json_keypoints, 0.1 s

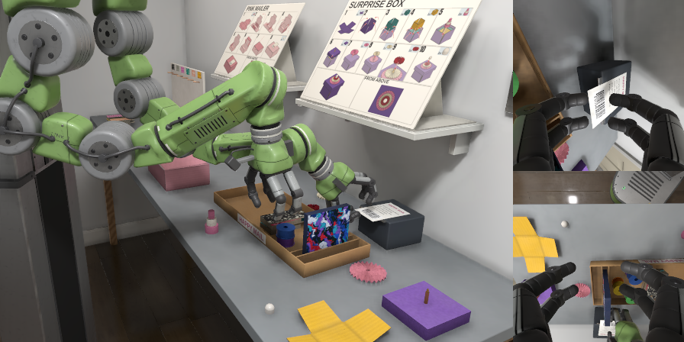R 475 -162 165, 12 6 -99, -50 86 -1, 61, tips 19 -38 139, 18 39 138, -18 38 138, -18 -38 139. L 696 25 90, 69 20 -70, 67 19 72, 26, tips 19 21 130, 18 -21 130, -18 -21 131, -18 21 130. Base. Camera 455 -991 533, -2 94 -33, 100 2 1
{"right": {"points": [460.4, -169.6, 284.3, 494.9, -197.2, 165.6, 454.3, -127.3, 165.1], "thumb": [18.7, -38.3, 138.9], "index": [18.4, 38.5, 138.4], "middle": [-18.4, 38.5, 138.5], "ring": [-18.4, -38.3, 138.7]}, "left": {"points": [613.1, 0.7, 173.3, 711.0, 29.6, 106.3, 680.5, 20.7, 73.4], "thumb": [18.5, 20.7, 130.3], "index": [18.4, -21.0, 130.3], "middle": [-18.4, -20.8, 130.7], "ring": [-18.4, 21.3, 130.3]}, "base": [0.0, 0.0, 0.000]}

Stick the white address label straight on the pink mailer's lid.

{"right": {"points": [460.3, -169.5, 284.3, 494.7, -197.1, 165.7, 454.2, -127.3, 165.1], "thumb": [18.7, -38.4, 138.9], "index": [18.4, 39.1, 138.5], "middle": [-18.4, 38.4, 138.6], "ring": [-18.4, -38.2, 138.8]}, "left": {"points": [615.1, 2.2, 157.3, 713.3, 31.0, 90.5, 682.7, 22.1, 57.5], "thumb": [18.5, 20.5, 130.3], "index": [18.4, -21.1, 130.3], "middle": [-18.4, -20.9, 130.6], "ring": [-18.4, 21.4, 130.3]}}
